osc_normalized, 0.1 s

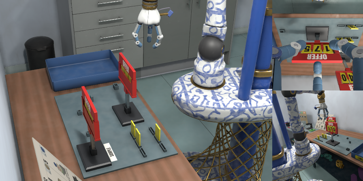R 352 91 1146, 3 1 -100, 24 97 2, 50, tips 0 -33 147, 29 17 147, -29 17 146. Base. Camera 522 1517 1833, -7 -84 -54, -100 9 0

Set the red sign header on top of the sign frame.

[-0.060, -0.019, 0.021, -0.001, 0.011, 0.000, 0.29, 0.000, 0.000, 0.000, 0.000, 0.000, 0.000, 0.000, 0.000, 0.000, 0.000, 0.000, 0.000]
